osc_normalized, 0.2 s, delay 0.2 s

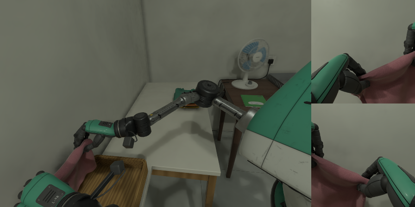R 769 -69 203, 69 30 -66, 69 1 72, 5, tips 14 33 125, 17 53 126, 5 52 127, -12 47 121, -28 49 109. L 767 72 207, 70 -30 -65, -68 0 -73, 5, tips 16 -32 125, 19 -53 126, 5 -52 126, -12 -47 122, -27 -49 109. Base. Camera 425 248 553, 20 -85 -48, -98 -18 -9

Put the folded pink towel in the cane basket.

[-0.024, 0.005, -0.102, 0.001, -0.012, 0.003, 1.00, 0.000, 0.000, 0.000, 0.000, 0.000, 0.000, 0.000, 0.000, 0.000, 0.000, 0.000, 0.000, 0.000, 0.000, 0.000, -0.025, 0.001, -0.095, 0.000, 0.000, 0.000, 1.00, 0.000, 0.000, 0.000, 0.000, 0.000, 0.000, 0.000, 0.000, 0.000, 0.000, 0.000, 0.000, 0.000, 0.000, 0.000, 0.000, 0.000, 0.000]
